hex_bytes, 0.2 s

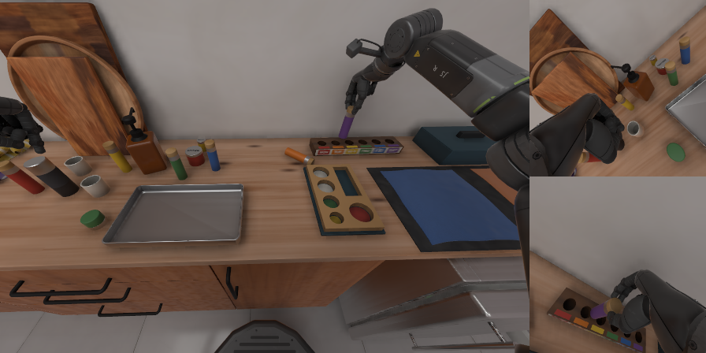R 285 243 563, 0 100 0, 2 0 100, 22, tips 15 27 124, 24 64 125, 6 64 125, -10 43 56, -22 42 51. L -478 219 303, 0 100 -1, -9 -1 -100, 0, tips 21 -44 80, 17 -48 125, 6 -44 75, -10 -40 66, -22 -39 60. Base. Head 0 37. Camera 412, 0 70 71, 100 0 0

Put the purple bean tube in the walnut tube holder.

68C80A80D803801840ECB800800800800800800800800800800800800800800800800800800800800800FFF800800800800800800800800800800800800800800800800800800800800
